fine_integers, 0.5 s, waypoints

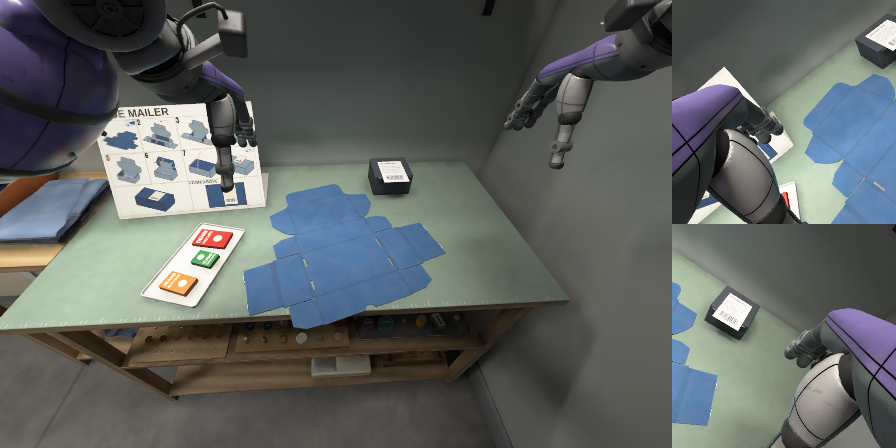R 529 -296 347, 0 0 -100, 100 0 0, 96, tips 15 -12 123, 21 106 124, 4 106 125, -13 107 122. L 495 136 335, 0 0 -100, -100 0 0, 96, tips 15 12 123, 21 -106 124, 4 -106 125, -13 -107 122. Base. Head 0 44. Camera 165 -1 526, 72 0 -70, 0 -100 0
52854,-29624,34672,22219,22200,41,9600,1493,-1202,12307,2112,10564,12424,394,10633,12532,-1255,10668,12163,49529,13629,33495,22192,-22223,-1,9600,1510,1203,12308,2106,-10570,12422,400,-10625,12529,-1251,-10686,12156,0,0,0,-38,7725

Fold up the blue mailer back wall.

52863,-29553,34710,22213,22196,52,9600,1492,-1200,12307,2113,10562,12425,393,10631,12533,-1256,10666,12164,49541,13700,33504,22192,-22220,-4,9600,1510,1203,12308,2106,-10570,12422,400,-10624,12529,-1250,-10686,12156,455,-2627,442,-37,7724
